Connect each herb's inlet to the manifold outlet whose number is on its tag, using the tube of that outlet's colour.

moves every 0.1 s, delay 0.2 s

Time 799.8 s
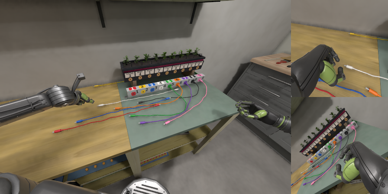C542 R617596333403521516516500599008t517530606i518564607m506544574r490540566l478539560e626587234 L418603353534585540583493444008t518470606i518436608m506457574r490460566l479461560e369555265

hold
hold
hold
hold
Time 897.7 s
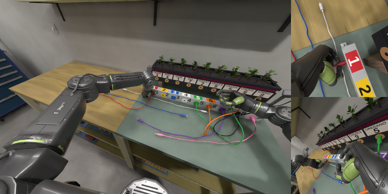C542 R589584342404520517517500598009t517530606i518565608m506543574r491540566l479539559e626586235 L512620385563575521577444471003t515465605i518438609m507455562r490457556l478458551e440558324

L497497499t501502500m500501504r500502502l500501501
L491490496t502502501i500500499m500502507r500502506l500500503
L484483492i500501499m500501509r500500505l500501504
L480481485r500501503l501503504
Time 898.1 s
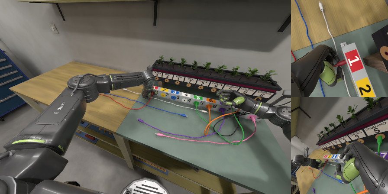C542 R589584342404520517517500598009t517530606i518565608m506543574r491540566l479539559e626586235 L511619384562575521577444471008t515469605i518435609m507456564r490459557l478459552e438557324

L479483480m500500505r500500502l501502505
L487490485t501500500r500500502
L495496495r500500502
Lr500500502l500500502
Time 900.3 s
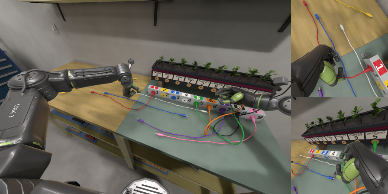C542 R587584342422559521530505595009t517530606i518565608m506543574r491540566l479539559e631571235 L480603370562577516573451453009t518470606i518436608m507457574r490459565l479461560e401548310

R494496499493505483500 L451488498506515505500
R494496499493505483500 L451489499506515505500
R494497499494505483500 L452489499506515505500
R494497499494505482500 L451489498506516505500
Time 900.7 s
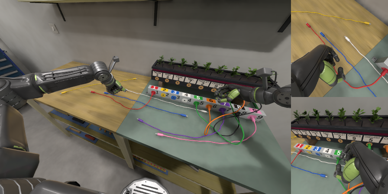C542 R585583342441578520539505592009t517530606i518565608m506543574r491540566l479539559e630568241 L459598369559580509563461433009t518470606i518436608m507457574r490459565l479461560e386549296

R494496499494505483500 L451489498506516505500
R494496498493505483500 L451488499506516505500
R495496498494504484500 L452489498506516505500
R497497499497502490500 L453489498506515505500
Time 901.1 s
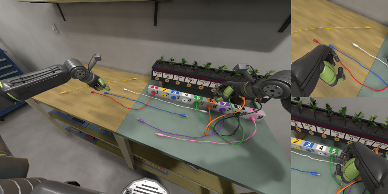C542 R584582341465592517548502588009t517530606i518565608m506543574r491540566l479539559e627566253 L437593369555584503548472417009t518470606i518436608m507457574r490459565l479461560e377551282

R499499499499501496500 L453489498506515505500
Re500496501 L453488498507516505500
L454489498506515505500
L455489498504511503500
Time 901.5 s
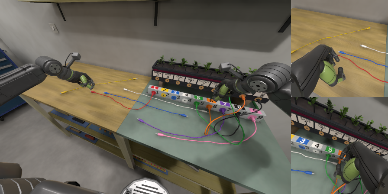C542 R583582341478597514551499586009t517530606i518565608m506543574r491540566l479539559e626565257 L413588368548588499526484405009t518470606i518436608m507457574r490459565l479461560e372553273

L458490498503506502500
L467492498
L477494498500501501500
L489496499
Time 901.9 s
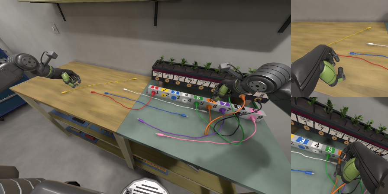C542 R583582341478597514551499586009t517530606i518565608m506543574r491540566l479539559e626565256 L396585368545589498516490402009t518470606i518436608m507457574r490459565l479461560e371553270

L498497499
hold
hold
hold
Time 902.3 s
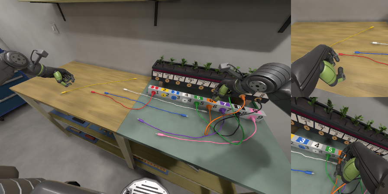C542 R583582341478597514551499586009t517530606i518565608m506543574r491540566l479539559e626565256 L392584368545589497515489402009t518470606i518436608m507457574r490459565l479461560e371553270

hold
L502499499
R502500499 L503499499
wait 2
L501498499
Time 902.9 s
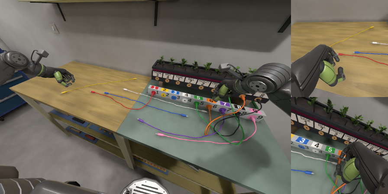C542 R584582341478597514551499586009t517530606i518565608m506543574r491540566l479539559e626565256 L392584368545589497515489402009t518470606i518436608m507457574r490459565l479461560e372553270

hold
B500501498
B500503489
B500506475
B499510461
B499513450
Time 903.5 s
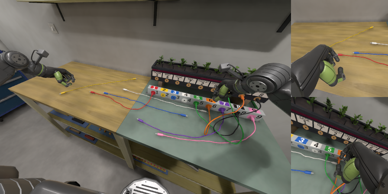C542 R583582341478597514551499586009t517530606i518565608m506543574r491540566l479539559e626565255 L392584368545589497516489402009t518470606i518436608m507457574r490459565l479461560e371553272

R499499498 B499516440
B500518432
B500519429
B500519428
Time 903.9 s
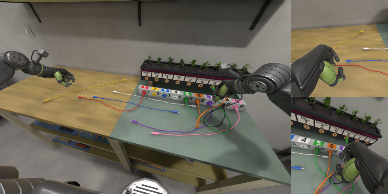C542 R583582341478597514551499586009t517530606i518565608m506543574r491540566l479539559e626565253 L392584368545589497515489402009t518470606i518436608m507457574r490459565l479461560e372553274

B499518429
B499517435
B499515444
B500512454
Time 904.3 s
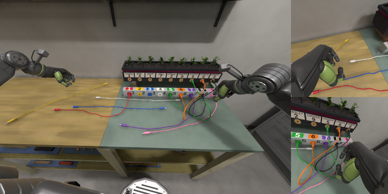C542 R584582341478597514551499586009t517530606i518565608m506543574r491540566l479539559e626565256 L392584368545589497515489402009t518470606i518436608m507457574r490459565l479461560e372553270

B500508467
B500505481
hold
hold
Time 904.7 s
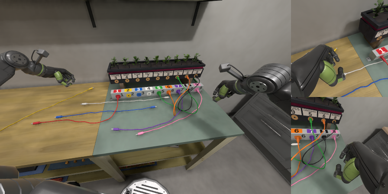C542 R584582341478597514551499586009t517530606i518565608m506543574r491540566l479539559e627565255 L392584368545589497515489402009t518470606i518436608m507457574r490459565l479461560e372553271

hold
hold
hold
hold
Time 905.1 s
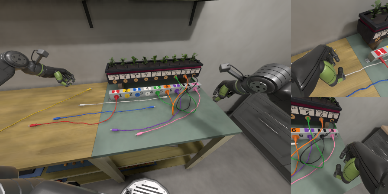C542 R584582341478597514551499586009t517530606i518565608m506543574r491540566l479539559e626565256 L392584368545589497515489402009t518470606i518436608m507457574r490459565l479461560e371553270

hold
hold
L500508497
L499519496
